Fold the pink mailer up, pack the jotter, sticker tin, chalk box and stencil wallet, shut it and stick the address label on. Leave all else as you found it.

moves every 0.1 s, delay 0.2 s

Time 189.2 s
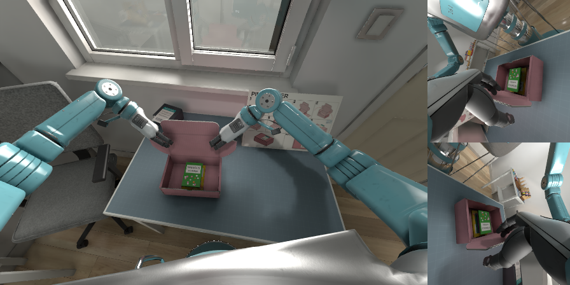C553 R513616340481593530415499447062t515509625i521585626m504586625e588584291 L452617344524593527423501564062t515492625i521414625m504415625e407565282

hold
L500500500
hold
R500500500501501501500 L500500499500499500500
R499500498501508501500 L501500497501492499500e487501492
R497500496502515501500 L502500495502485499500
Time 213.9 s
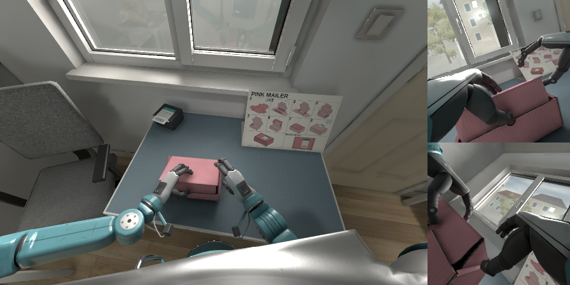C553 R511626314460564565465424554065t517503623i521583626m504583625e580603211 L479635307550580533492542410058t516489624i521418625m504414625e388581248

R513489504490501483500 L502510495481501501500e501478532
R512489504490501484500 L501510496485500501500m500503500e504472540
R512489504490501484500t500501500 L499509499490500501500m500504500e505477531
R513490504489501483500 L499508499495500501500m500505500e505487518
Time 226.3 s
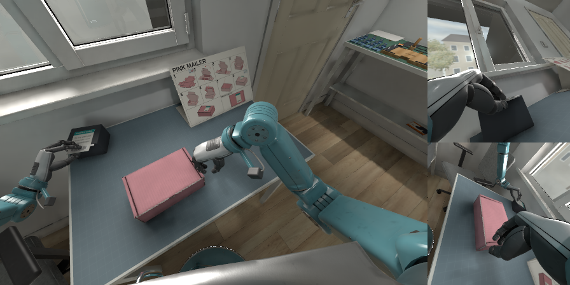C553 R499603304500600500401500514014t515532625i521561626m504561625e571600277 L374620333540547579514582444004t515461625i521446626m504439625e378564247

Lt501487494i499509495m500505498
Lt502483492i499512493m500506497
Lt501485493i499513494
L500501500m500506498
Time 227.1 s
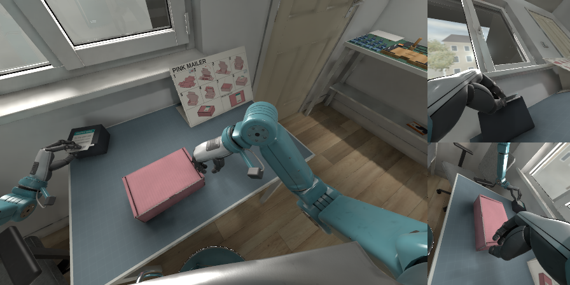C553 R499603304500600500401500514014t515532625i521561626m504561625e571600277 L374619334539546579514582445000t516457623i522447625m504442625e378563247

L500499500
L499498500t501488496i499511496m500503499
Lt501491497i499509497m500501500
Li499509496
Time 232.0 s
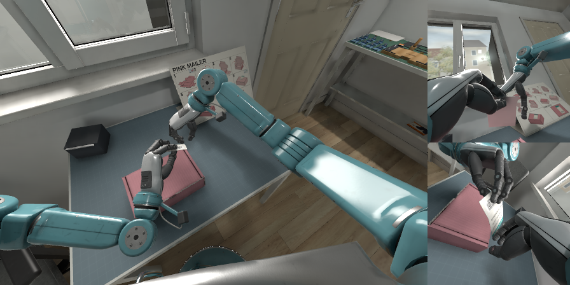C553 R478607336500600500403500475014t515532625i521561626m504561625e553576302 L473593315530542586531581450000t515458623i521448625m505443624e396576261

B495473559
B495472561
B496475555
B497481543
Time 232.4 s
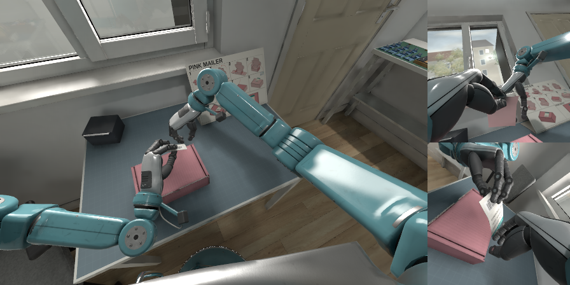C553 R478606336500600500403500475014t515532625i521561626m504561625e552576302 L473593315530542586531581450000t515458623i521448625m505443624e396576260

L500500501 B498489526
hold
hold
hold
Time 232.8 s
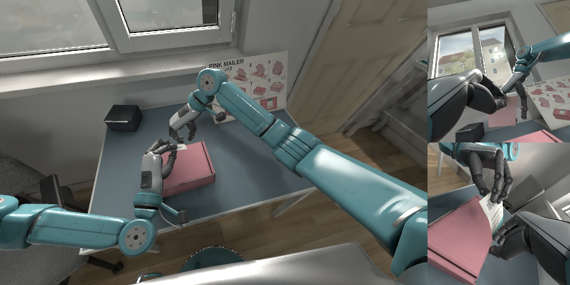C553 R478606336500600500403500475014t515532625i521561626m504561625e553576301 L473593315530542586531581450000t515458623i521448625m505443624e396576262

hold
hold
R493502495 L499513496502498493500
R486503491500499500500 L498526492505496487500
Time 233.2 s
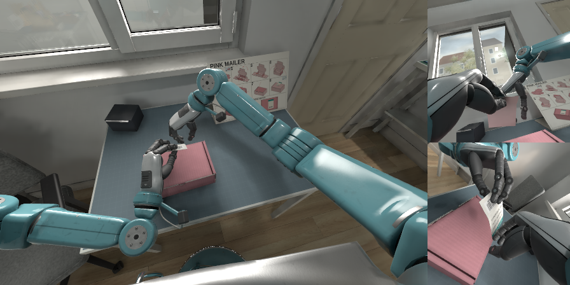C553 R478606336500600500403500475014t515532625i521561626m504561625e553576301 L473593315530542586531581450000t515458623i521448625m505443624e396576262

R483504489 L499532489504497489500
R485504490500499500500 L501530489502498494500
R491503493 L503529490t503491497e509519485
R497502497 L503527490
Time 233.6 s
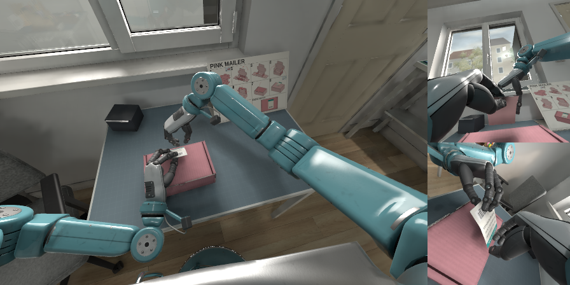C553 R473608333500600500403500474014t515532625i521561626m504561625e549576300 L473603312532533589543578455000t515458623i521448625m505443624e401585258

R499508497 L502524491500500500500
R499515495 L502520493
R499518495 L502512496
R500516496
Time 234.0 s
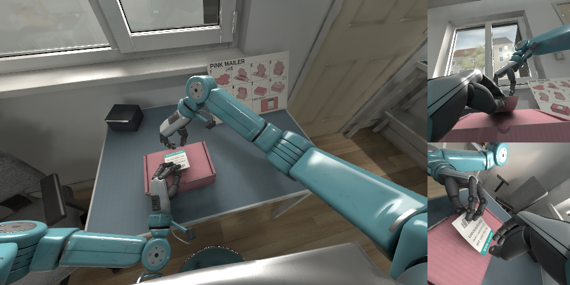C553 R471610331500600500403500474014t515532625i521561626m504561625e549578299 L474614308531532589545578456000t515458623i521448625m505443624e404591253

R500515497
R500512499
R500507500
hold
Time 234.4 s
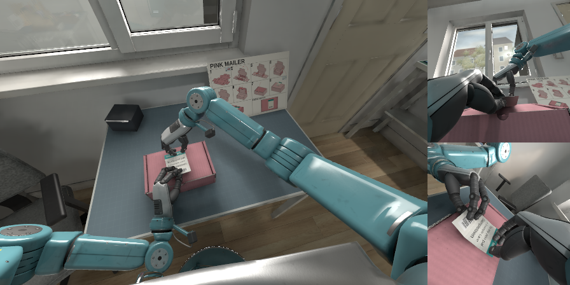C553 R470617329500600500403500474014t515532625i521561626m504561625e549580297 L474616308531532589545578456000t515458623i521448625m505442624e405591253

hold
R501498500 Lt502496499i499505498m500501500
R499492499t500501499 L500499500t500501500i500501500m500501500
R491490493 Li500499500m500499500
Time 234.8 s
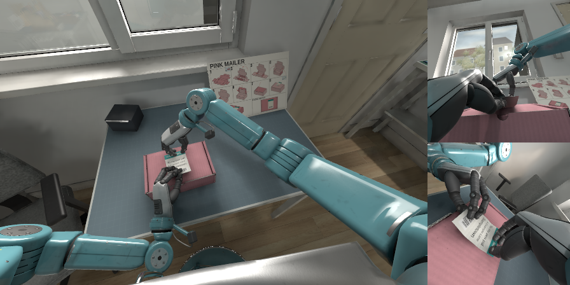C553 R470617329500600500403500474014t515532625i521561626m504561625e549580298 L474616308531532589545578456000t515458623i521448625m505442624e404591253

R483496487 L499498500t500502500i500498500m500498500
R486507489 Lt500502500i500497500m500497500
R495515496t500499501 Lt500503500i500497500m500496500
R500511500 Lt500504500i500496500
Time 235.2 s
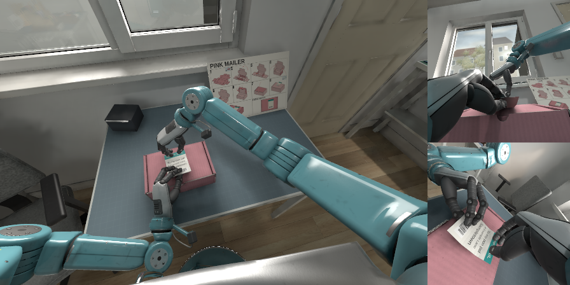C553 R466615326500600500403500474013t515533624i521561626m504561625e546580297 L474615307531532589545578456001t515460624i521447625m505441624e404591253

R501505500 Lm500500499
R501498500 Lm500502500
R503491500i500501500 Lt501502500
R514490495 L501500500
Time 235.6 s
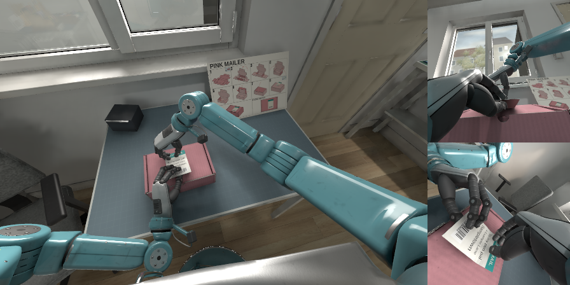C553 R465617325500600500403500474012t515533624i521560625m504561625e546581296 L474615308531532589545578456008t515464624i521443625m505439624e404591253

R524496490 Lm500501500
R519508493 Lt501500500
R507515498
R500512500 Lt501499499
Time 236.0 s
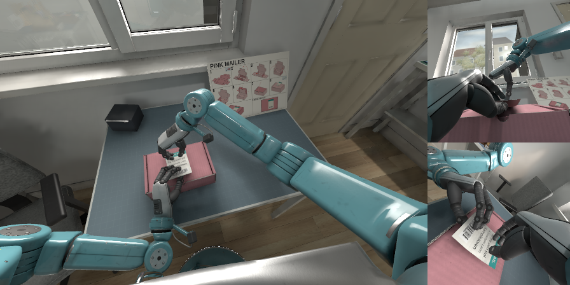C553 R472615323500600501403500474014t515532625i521561625m504561625e553584295 L474615307531532589545578456009t515465624i521442625m505441624e404591253

Lt501498499
Lt501497499
hold
Rt499501499 Lt500497500
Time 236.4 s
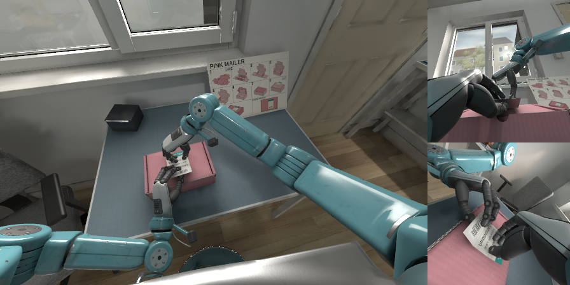C553 R472617323500600500403500474014t516532625i521561625m504561625e553584295 L474615308531532589545578456009t515465623i521442625m505441624e404591253

R501507500 Lt500497500
hold
Lt501497499
L500498497
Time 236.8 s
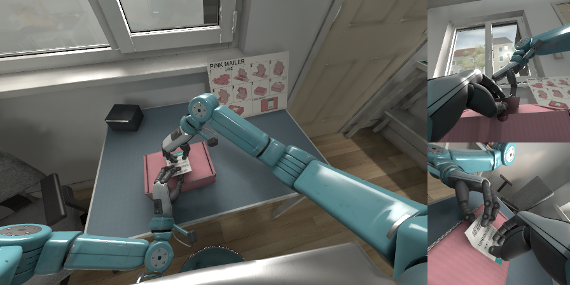C553 R472617323500600500403500474014t516532624i521561625m504561625e553585295 L474615308531532589545578456008t515464624i521442625m505441624e404591253

L502497492t500501500i500498500
Rt500505499i500497499m500498499 L505497483t500504501i500497500m500499500e500507486
Rt501509498i500495499m500497499 L508497476t499505501e501511478
Rt501510497i500494498 L506498480m499498501e501509482
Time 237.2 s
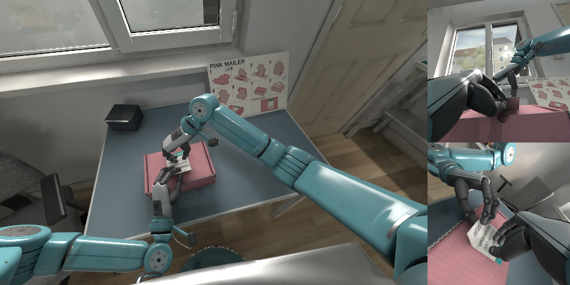C553 R472617323500600500403500474014t515532624i521561625m504561625e553585295 L475614305531532589545578456006t516462623i521442625m505441624e404593250

L503499491t500503501
Rt500504499i500499500
Rt500499501i500501501m500501501
Ri500502501m500502501
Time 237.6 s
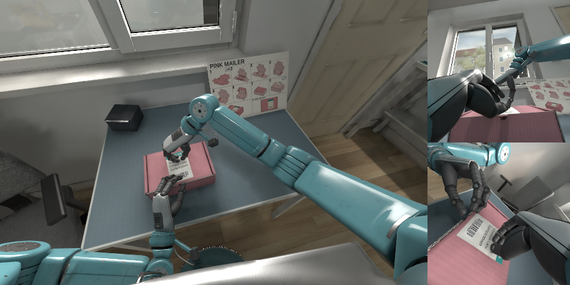C553 R473618323500600500403500474000t516541621i521555623m504557623e553585295 L477614298531532589545578456013t515467624i521440625m504439625e405595246

Rt499497501i500503501m500503501
Rt499496501i500504501
Rt499495502 L500501501
Ri500505502
Rt499494502m500503502
R500505500
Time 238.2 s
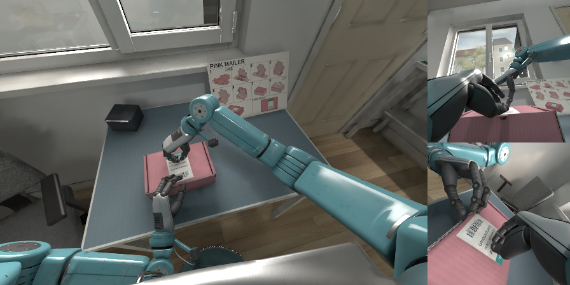C553 R472618323500600500403500474001t516540622i521555623m504558624e553585295 L477614299531532589545578456013t515468625i521440625m504439625e405595246

hold
R500503500 L497499499
R500495500t499495501 L489495494
R498489496 L479491489t500503500i500496501m500496500
R490490486t500497501i500502500 L472488487t500509500i500490501m500491500
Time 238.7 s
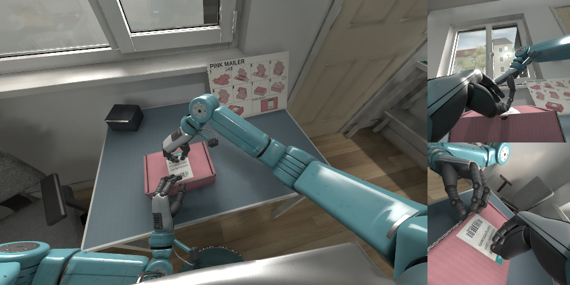C553 R473617323500600500403500474008t515536624i521559625m504560625e553584295 L475613298531532589545578456013t515468625i521440625m504439625e403594245

R485498479i500502500 L467487487t500514500i500485500m500486500
R490510486 L462486489t500516500i500484500m500484500e468474487
R497516495 L459485490e466469486
R500511500 L458485491e467466482
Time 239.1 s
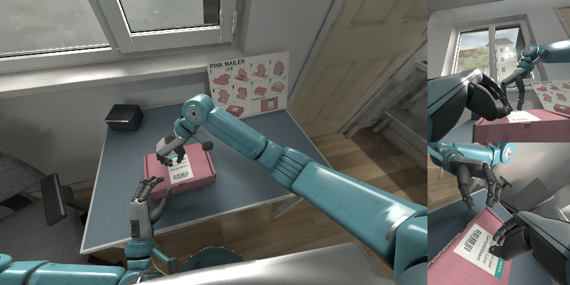C553 R468616317500600500403500474013t515533624i521561625m504561625e551586293 L461607292531533589544578456039t515480625i521426625m504426625e390586239

R500504500m500501500 L457485490e469463479
R500496500 L456485490
R504490499 L462487492
R515490496 L479492495
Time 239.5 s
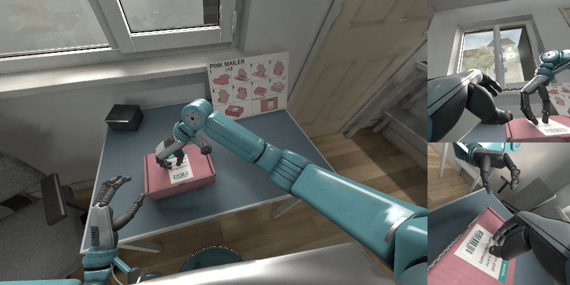C553 R468617316501600500403501474013t515533624i521561625m504561625e551586293 L443601288532533589544578456051t515486625i521420626m504420625e377570230

R523498494
R517510496 L500500501
R505516499
R500511500
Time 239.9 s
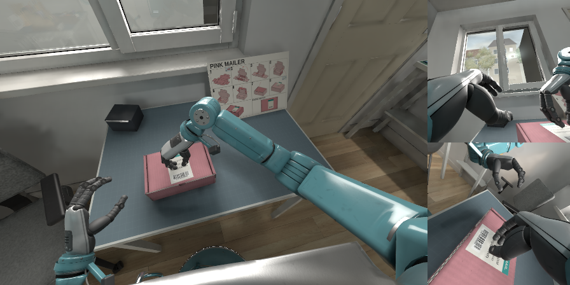C553 R475616315500600500403500474014t515533625i521561625m504561625e557588292 L437599287531532589544578456051t515486625i521420626m504420625e374565226

R500504500
R500496500
R498489496
R490489485
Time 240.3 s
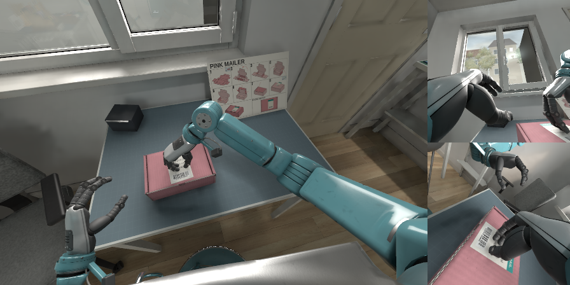C553 R475617315501600500403501474014t515533624i521561625m504561625e557588292 L437599287531532589545578456051t515486625i521420626m504420625e374565227

R486498479
R490511486
R497516495
R500511500
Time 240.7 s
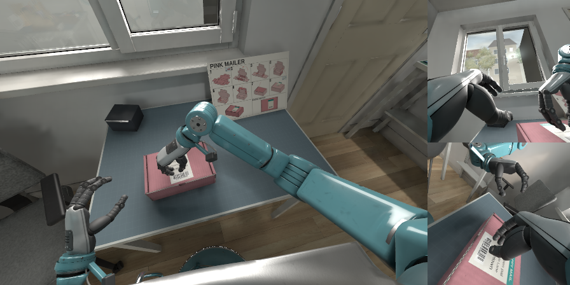C553 R471616309500600500403500474013t515533624i521561625m504561625e555589290 L437599287531532589545578456051t515486625i521420626m504420625e374565227

R501503500
R500495500
R504489500t500499500
R515489498
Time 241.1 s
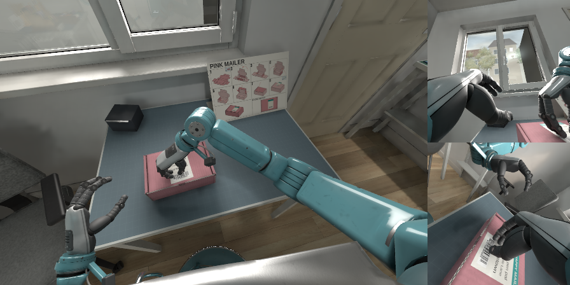C553 R471617308501600500403501474013t515533624i521561625m504561625e555590290 L437599287531532589545578456051t515486625i521420626m504420625e374565227

R522498497
R515511498
R505516499
R500511500
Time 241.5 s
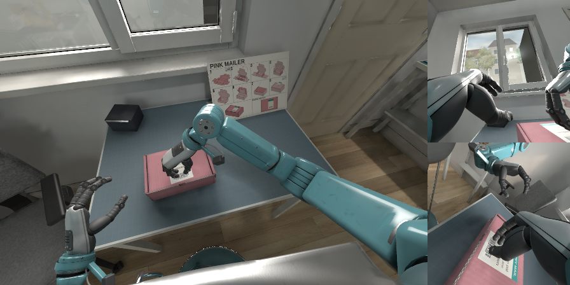C553 R477616307500600500403500474014t515532624i521561625m504561625e561591289 L437599287531532589545578456051t515486625i521420626m504420625e374565227

Rt500501500
hold
hold
R500493500
R501481500t500498500i500503500m500504500
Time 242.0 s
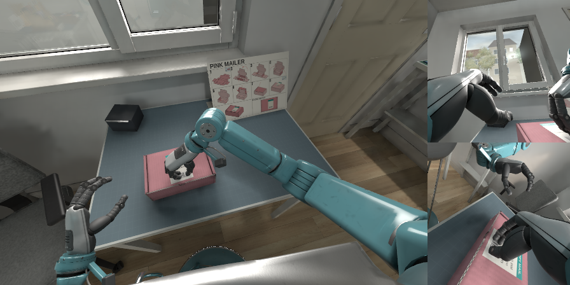C553 R477618308500600500403500474014t515532624i521561625m504561625e561591289 L437599287531532589545578456051t515486625i521420626m504420625e374565227

R505471503500501501500t500491500i500509500m500509500
R513472506500503502500t500486500i500514500m500514500
R527480512499505503500t500483500i500516500m500516500e526493506
R539488518499506504500
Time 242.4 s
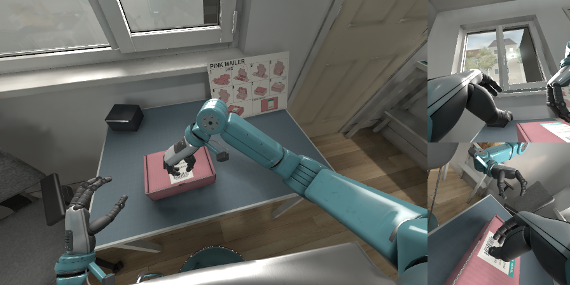C553 R480608309499600500403499476028t515526624i521569625m504569625e562589292 L437599287531532589545578456051t515486625i521420626m504420625e374565227

R545492521499507504500
R546493520499507504500
R545493520499507504500
R545494521499507504500
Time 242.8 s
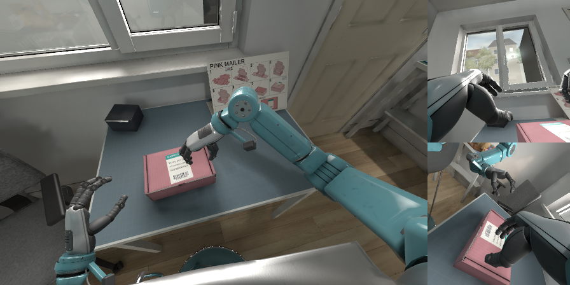C553 R497603317493600499401493485051t515514624i521580625m504580625e579587290 L437599287531532589545578456051t515486625i521420626m504420625e374565227

R545494521499507504500
R543493519499506504500
R527496512500504502500
hold
